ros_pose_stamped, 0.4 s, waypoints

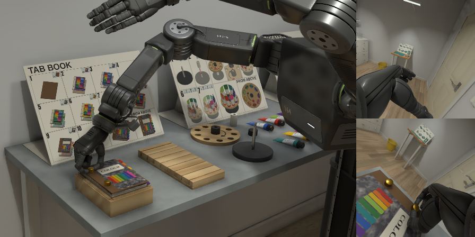R 644 -119 62, 0 0 -100, 90 44 0, 5, tips 14 26 91, 15 51 92, 5 36 62, -9 33 55, -18 32 50. L 628 47 490, 65 -54 -53, -63 -77 0, 81, tips 13 10 103, 18 -89 104, 3 -90 105, -11 -90 102, -24 -88 86. Base. Camera 791 1031 643, -29 -89 -35, -95 30 4
right_pose: {position: {x: 0.6440, y: -0.1188, z: 0.0618}, orientation: {x: 0.529, y: 0.848, z: 0.000, w: 0.002}}
right_gripper: {position: 0.0052}
right_thumb: {thumb_x: 0.0144, thumb_y: 0.0260, thumb_z: 0.0909}
right_index: {index_x: 0.0153, index_y: 0.0514, index_z: 0.0920}
right_middle: {middle_x: 0.0055, middle_y: 0.0362, middle_z: 0.0621}
right_ring: {ring_x: -0.0088, ring_y: 0.0333, ring_z: 0.0550}
right_little: {little_x: -0.0180, little_y: 0.0325, little_z: 0.0497}
left_pose: {position: {x: 0.6279, y: 0.0471, z: 0.4901}, orientation: {x: 0.824, y: -0.295, z: 0.456, w: 0.164}}
left_gripper: {position: 0.0806}
left_thumb: {thumb_x: 0.0127, thumb_y: 0.0103, thumb_z: 0.1033}
left_index: {index_x: 0.0177, index_y: -0.0890, index_z: 0.1043}
left_middle: {middle_x: 0.0033, middle_y: -0.0895, middle_z: 0.1053}
left_ring: {ring_x: -0.0105, ring_y: -0.0901, ring_z: 0.1021}
left_little: {little_x: -0.0236, little_y: -0.0879, little_z: 0.0857}
base: {forward: 0.0000, left: 0.0000, turn_left: 0.000}

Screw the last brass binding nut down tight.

right_pose: {position: {x: 0.6446, y: -0.1189, z: 0.0622}, orientation: {x: 0.685, y: 0.729, z: 0.000, w: -0.004}}
right_gripper: {position: 0.0000}
right_thumb: {thumb_x: 0.0167, thumb_y: 0.0447, thumb_z: 0.0798}
right_index: {index_x: 0.0189, index_y: 0.0333, index_z: 0.0800}
right_middle: {middle_x: 0.0055, middle_y: 0.0363, middle_z: 0.0598}
right_ring: {ring_x: -0.0088, ring_y: 0.0333, ring_z: 0.0521}
right_little: {little_x: -0.0175, little_y: 0.0330, little_z: 0.0483}
left_pose: {position: {x: 0.6276, y: 0.0476, z: 0.4902}, orientation: {x: 0.823, y: -0.294, z: 0.457, w: 0.164}}
base: {forward: -0.0002, left: 0.0001, turn_left: 0.001}
